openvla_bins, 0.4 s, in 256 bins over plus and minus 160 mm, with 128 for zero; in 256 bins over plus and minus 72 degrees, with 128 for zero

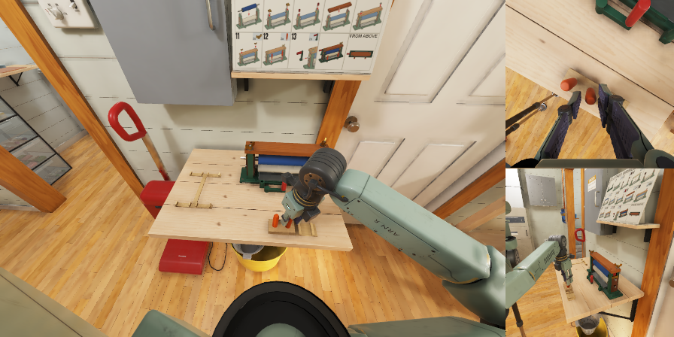R 115 153 520, -8 61 79, 90 -30 32, 29. Base. Head 21 43. Camera 539, 0 -73 -69

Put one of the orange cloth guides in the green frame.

128 128 128 128 128 128 22 128 128 128 128 128
